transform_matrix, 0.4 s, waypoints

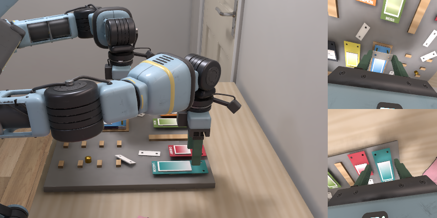R 662 -180 869, -1 0 -100, -4 -100 0, 65. L 496 59 894, 1 0 -100, -4 -100 0, 55. Base. Camera 473 -1041 1410, 12 89 -44, 99 -12 3
right matrix: 0.999 -0.038 -0.009 0.662 -0.038 -0.999 -0.003 -0.180 -0.008 0.004 -1.000 0.869; gripper: 0.065
left matrix: 0.999 -0.038 0.011 0.496 -0.038 -0.999 -0.001 0.059 0.011 0.001 -1.000 0.894; gripper: 0.055
base: 0.000 0.000 0.000

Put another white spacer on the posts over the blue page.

right matrix: 0.999 -0.038 -0.008 0.662 -0.038 -0.999 -0.004 -0.180 -0.008 0.004 -1.000 0.866
left matrix: 0.999 -0.042 0.013 0.495 -0.042 -0.999 0.000 0.059 0.013 0.000 -1.000 0.892; gripper: 0.045
